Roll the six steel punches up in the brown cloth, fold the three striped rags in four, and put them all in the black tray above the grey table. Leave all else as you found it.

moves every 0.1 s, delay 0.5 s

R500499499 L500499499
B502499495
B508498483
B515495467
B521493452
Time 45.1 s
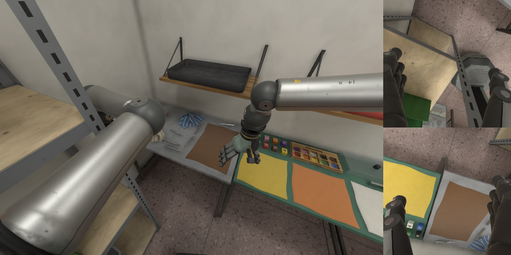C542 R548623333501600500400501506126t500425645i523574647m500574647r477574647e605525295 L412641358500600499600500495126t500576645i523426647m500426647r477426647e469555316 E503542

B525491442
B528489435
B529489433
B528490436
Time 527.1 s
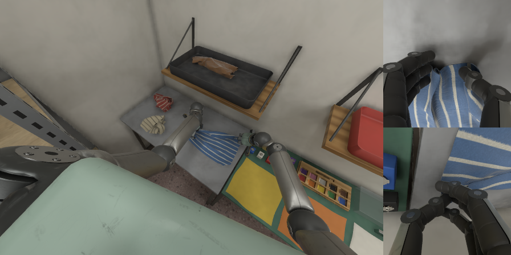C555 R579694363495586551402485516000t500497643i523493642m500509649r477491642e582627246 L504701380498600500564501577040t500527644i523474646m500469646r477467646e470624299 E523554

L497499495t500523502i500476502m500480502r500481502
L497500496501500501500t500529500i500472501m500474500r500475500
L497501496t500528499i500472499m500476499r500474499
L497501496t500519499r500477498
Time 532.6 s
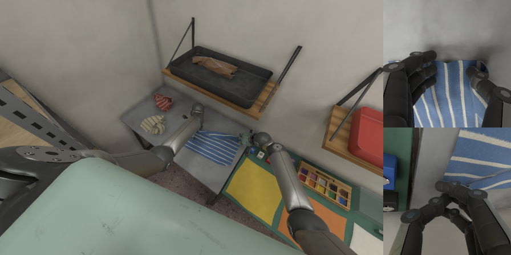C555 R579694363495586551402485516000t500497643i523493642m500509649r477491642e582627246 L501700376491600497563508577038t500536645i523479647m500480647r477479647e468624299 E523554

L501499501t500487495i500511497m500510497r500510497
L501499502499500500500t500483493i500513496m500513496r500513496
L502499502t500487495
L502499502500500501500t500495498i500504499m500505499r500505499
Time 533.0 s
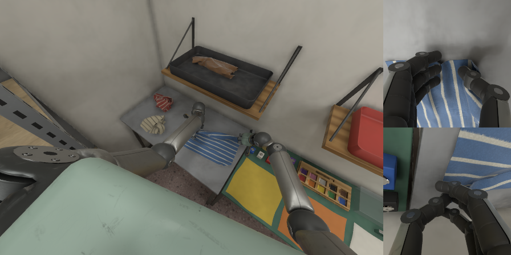C555 R579694363495586551402485516000t500497643i523493642m500509649r477491642e582627246 L502700378490599496563510577022t500523645i523483647m500483647r477484647e470622301 E523554

L502499501t500502502i500501501m500501501r500501501
L502499501500500500500t500505503i500499502m500500502r500498502
L501499501t500505503i500498502r500498502
L501499501t500505502
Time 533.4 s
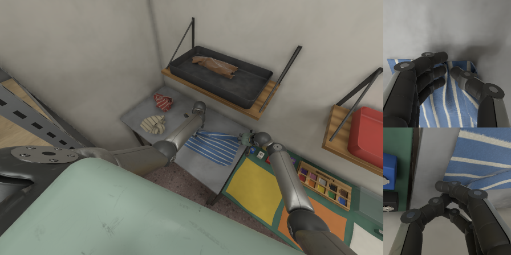C555 R579694363495586551402485516000t500497643i523493642m500509649r477491642e582627246 L503700379490599495563510577000t500509640i523495644m500494643r477494643e471620303 E523554

L502499501t500504502
L502499502499500501500m500500501e503492508
L501499502t500503502m500499501r500499501e503492509
L501498502t500502501i500499501
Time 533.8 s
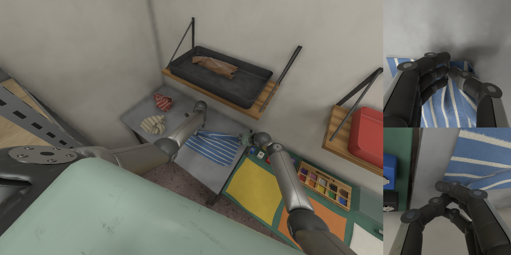C555 R579694363495586551402485516000t500497643i523493642m500509649r477491642e582627246 L504700380489599495563511577001t500512642i523495645m500494645r477494645e473619305 E523554

L501499500
L501499501500500500500
Lr500501500
Li500501500
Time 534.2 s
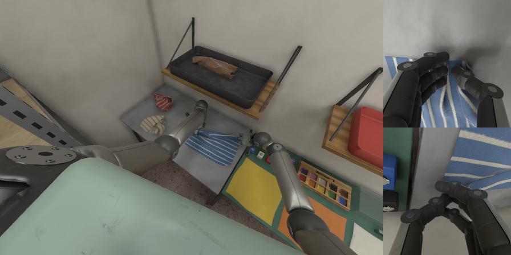C555 R579693363495586551402485516000t500497643i523493642m500509649r477491642e582627246 L505700381488599494563512577004t500516644i523494646m500494646r477493646e473617307 E523554

hold
L499500498501500499500
hold
L499499499500500500500
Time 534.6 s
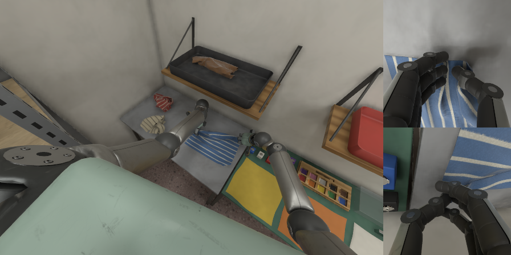C555 R579693363495586551402485516000t500497643i523493642m500509649r477491642e582627246 L506700382488599494563513577005t500516644i523493647m500493646r477493646e475615308 E523554

hold
hold
hold
L499500498504500497500t500504501i500496501m500496501r500496501
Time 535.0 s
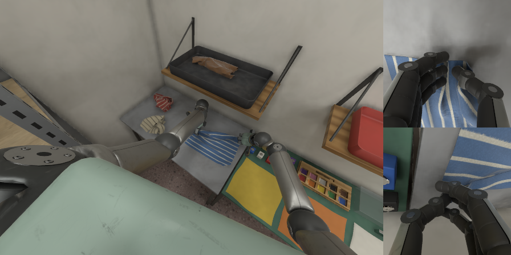C555 R579693363495586551402485516000t500497643i523493642m500509649r477491642e582627246 L506700382489599495563511577005t500516644i523494646m500493646r477493646e474616308 E523554

L498500498508500493500t500516502i500482502m500482502r500482502
L497500497509501492500t500528502i500471502m500471502r500471502
L497500497508501493500t500530500i500468500m500467500r500467500
L498502497505500496500t500524499m500471499r500470499
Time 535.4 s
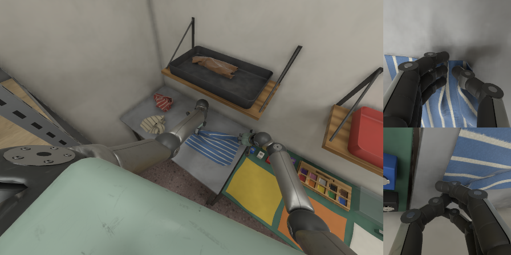C555 R579693363495586551402485516000t500497643i523493642m500509649r477491642e582627246 L506700382489599494563512577005t500516644i523494646m500493646r477493646e474616308 E523554

L498503497i500482498m500471497r500471497
L497503497500500501500t500507499m500476496r500476496
L497503496499500501500m500482496r500481496
L497502497t500501500r500488498
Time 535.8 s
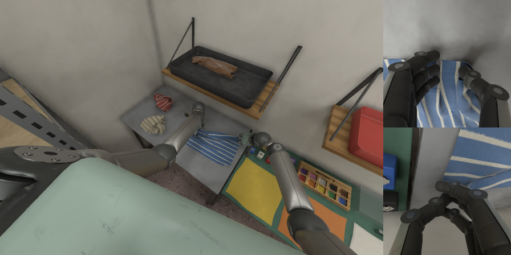C555 R579693363495586552402485516000t500497643i523493642m500509649r477491642e582627246 L505699382499600506564496577047t500536646i523470649m500472648r477472648e470625298 E523554

L497500497m500496499r500494499
L497499497m500501501r500499501
L498499497500500501500t500499500m500503502r500501502
L498500497t500494500i500503500m500509503r500508503
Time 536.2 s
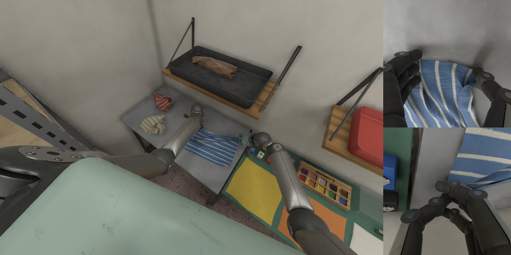C555 R579694363495586551402485516000t500497643i523493642m500509649r477491642e582627246 L505700381499600507564496577088t500550645i523453647m500444644r477445644e469625297 E523554

L498500497t500488500i500506500m500513503r500512503
L498500497t500481499i500510500m500515502r500516502
L498501498t500481498i500510500m500514501r500514501
L497501498500500500500t500487498i500506499m500509500
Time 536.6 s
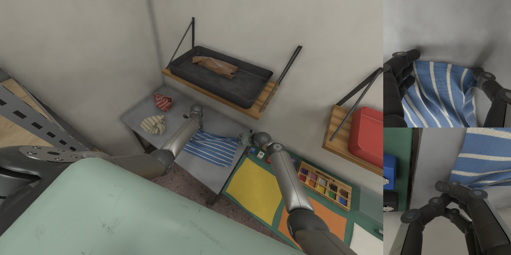C555 R579693363495586551402485516000t500497643i523493642m500509649r477491642e582627246 L504700380498600506564496577091t500549645i523452647m500441644r477442644e468626296 E523554

L497501497t500489498i500510499m500512499r500512499
L498501497t500494499i500509499m500510499r500510499
L498501497t500498500i500507500r500508500
L498500498i500505500m500505500r500505500
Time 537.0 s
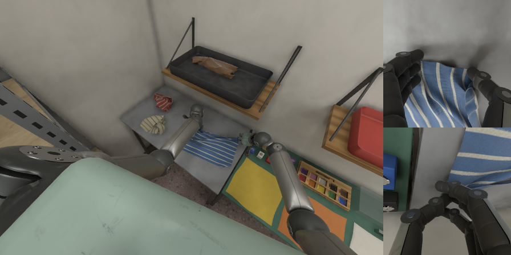C555 R579693363495586551402485516000t500497643i523493642m500509649r477491642e582627246 L503700379498600506564497577062t500534644i523460647m500455647r477454647e468626296 E523554

L498500498t500501501r500503501
L498501497500500500500t500501501
L497500497t500501501
Lt500501501
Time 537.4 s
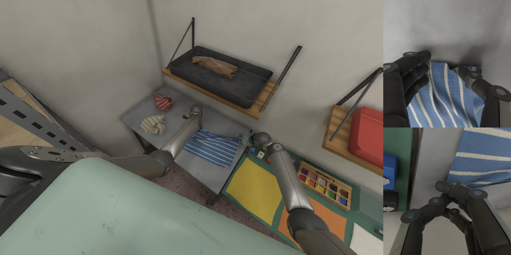C555 R579693363495586551402485516000t500497643i523493642m500509649r477491642e582627246 L503700378498600505564497577042t500526643i523470646m500466646r477465646e467627295 E523554

L498500498
hold
Li500501501
hold
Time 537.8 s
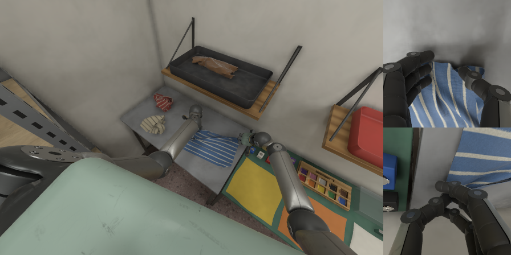C555 R579693363495586551402485516000t500497643i523493642m500509649r477491642e582627246 L502700377498600505564498577041t500527644i523472646m500469646r477469646e467627294 E523554

hold
L498497499t500498500i500502500m500502501r500500501
L497494500
L499492502r500501500
L501491502501501499500r500502500
L504490502503501497500i500501500
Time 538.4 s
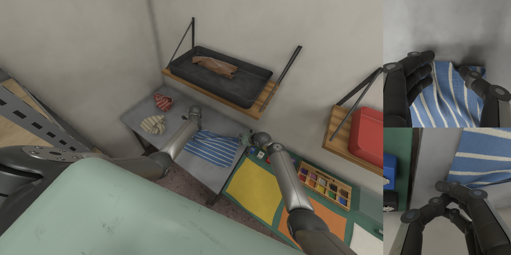C555 R579693363495586551402485516000t500497643i523493642m500509649r477491642e582627246 L502700377498600505564498577041t500528645i523473647m500469646r477470646e466628294 E523554

L507491502504501496500t500504500i500497500m500501500r500502500
L508492503504501496500
L508492503504501496500m500501500
L508491503504501496500i500499500
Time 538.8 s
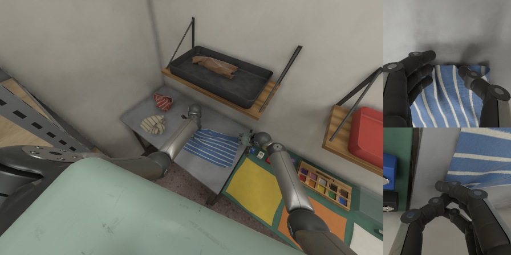C555 R579693363495586551402485516000t500497643i523493642m500509649r477491642e582627246 L501697378498600506564497577038t500526645i523475647m500471647r477470647e466628294 E523554

L507492502504500496500
L504495501503500497500
hold
hold
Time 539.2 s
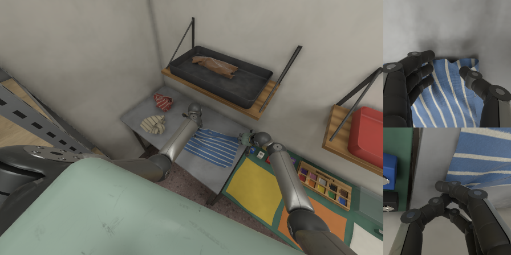C555 R579693363495586551402485516000t500497643i523493642m500509649r477491642e582627246 L505694380504599512565488575040t500529645i523472647m500471647r477472647e467629291 E523554

hold
hold
L500498499
R500498499e500506502 Le501505504
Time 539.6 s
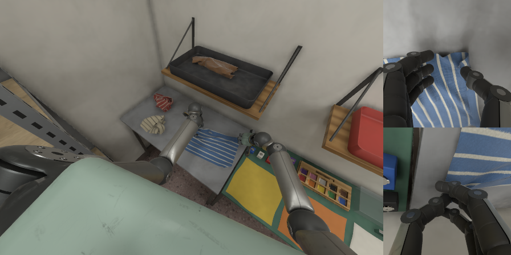C555 R579693363495586551402485516000t500497643i523493642m500509649r477491642e582627246 L507692381508598515564483575041t500530645i523472647m500472647r477472647e467630289 E523554

Re501511502 Le499511504
Re501514502 Le498514504
Re500515502 L499498500e498514505
Re499517503 Le497516506
R499498500e499518503 Le497517506
Re499518504 Le497518506
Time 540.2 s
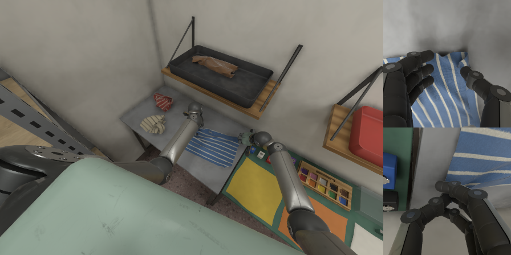C555 R579691363495586551402485516000t500497643i523493642m500509649r477491642e582627246 L507689380508598515564483575041t500530645i523472647m500472647r477472647e467630289 E523554

Re499518505 Le497518507
Re498519505 Le497518507
Re497518506 Le497517507
Re498515506 Le498514507
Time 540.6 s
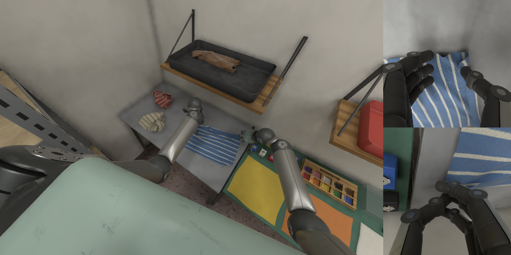C555 R579683363495586551402485516000t500497643i523493642m500509649r477491642e582627246 L507681381508598515564483575041t500530645i523472647m500472647r477472647e465629291 E523554

R500500499e498512506 Le499512506
Re498510505 Le500509505
R499500499e498507505 L500500499e501506504
Re499504504 Le501503503
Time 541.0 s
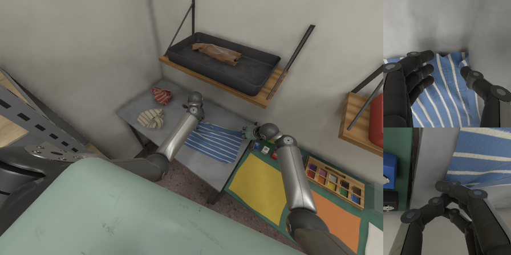C555 R579674363495586552402485516000t500497643i523493642m500509649r477491642e581627247 L507672381508598515564483575041t500530645i523472647m500472647r477472647e463629293 E523554

hold
hold
L504502499498497501500i500501500m500501500r500501500
L510504498496493502500t500496500i500504500m500505500r500504500
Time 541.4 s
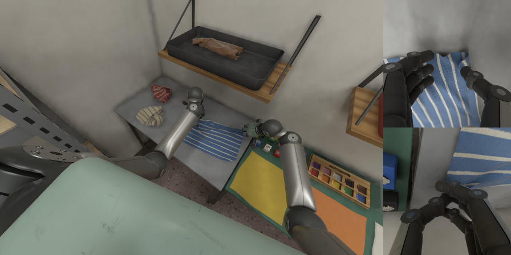C555 R579669363495586552402485516000t500497643i523493642m500509649r477491642e580626248 L507667381509598515564483575041t500530645i523472647m500472647r477472647e462628294 E523554

L512504498495492502500i500505500r500505500
L512504499496492502500t500496500i500505500m500505500r500505500
L509505498497493502500t500496500i500505500m500505500r500505500
L506506498497496502500t500496500i500505500m500505500r500505500
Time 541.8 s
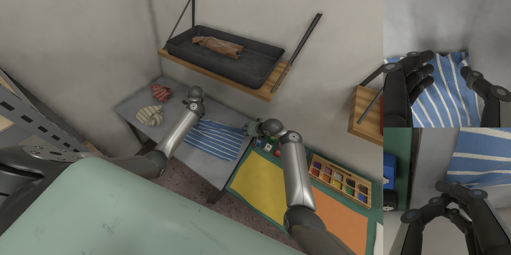C555 R579668363495586552402485516000t500497643i523493642m500509649r477491642e580626248 L508667381508599514563484576041t500530645i523472647m500472647r477472647e463628296 E523554

L503507499498498501500t500496500
L501507499500499500500t500498500i500501500m500501500r500501500
L499504499t500496499i500503499m500503499r500503499
L499501499t500500501i500501500m500501500r500501500
